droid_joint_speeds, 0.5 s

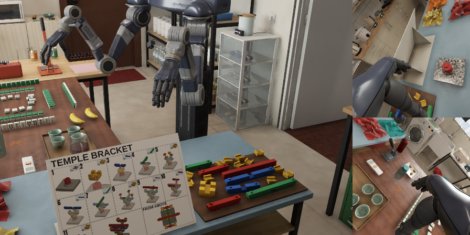R joints 12 45 4 104 7 -113 -11, 522 -281 318, 0 0 -100, 100 0 0, 96, tips 15 -12 123, 21 106 124, 4 106 125, -13 107 122, -28 104 102. L joints 40 42 -11 112 11 -116 4, 450 400 316, 0 0 -100, -91 -42 0, 96, tips 15 12 123, 21 -106 124, 4 -106 125, -13 -107 122, -28 -104 102. Torso joints 686. Base. Camera 1294 1377 837, -62 -66 -42, -73 68 1

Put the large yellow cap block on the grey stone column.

[0.00, 0.00, 0.00, 0.00, 0.00, 0.00, 0.00, 0.00, 0.000, 0.000, 0.000, 0.000, 0.000, 0.000, 0.000, 0.000, 0.000, 0.000, 0.000, 0.000, 0.000, 0.000, 0.000, 0.00, 0.00, 0.00, 0.00, 0.00, 0.00, 0.00, 0.00, 0.000, 0.000, 0.000, 0.000, 0.000, 0.000, 0.000, 0.000, 0.000, 0.000, 0.000, 0.000, 0.000, 0.000, 0.000, 0.000, 0.106, -0.007, 0.144]
